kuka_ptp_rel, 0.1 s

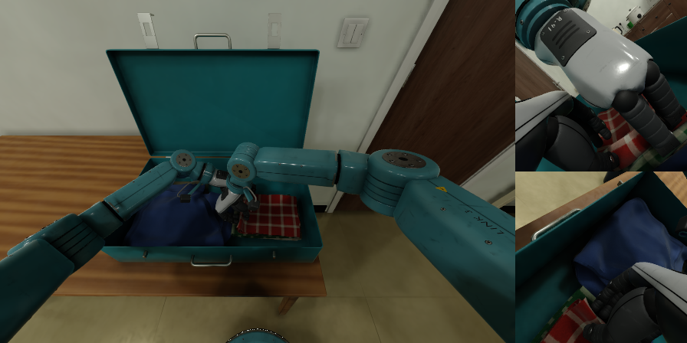R joints 85 4 -93 78 81 -68 -15, 454 52 60, 0 -37 -93, 1 93 -37, 21, tips 15 29 125, 21 64 126, 4 64 125. L joints 58 26 -56 72 106 -60 -71, 526 43 60, 0 -38 -93, 0 93 -38, 20, tips 15 -29 124, 21 -65 125, 4 -64 125. Torso joints 259. Base. Head 0 46. Camera 168 0 555, 70 0 -72, 0 -100 0

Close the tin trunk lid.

R: PTP_REL {A1 0.34, A2 -0.09, A3 0.29, A4 0.16, A5 0.21, A6 -0.41, A7 0.18}
R: GRIP(21.0)
L: PTP_REL {A1 0.61, A2 0.24, A3 -0.20, A4 0.47, A5 -0.35, A6 -0.24, A7 0.97}
L: GRIP(20.5)
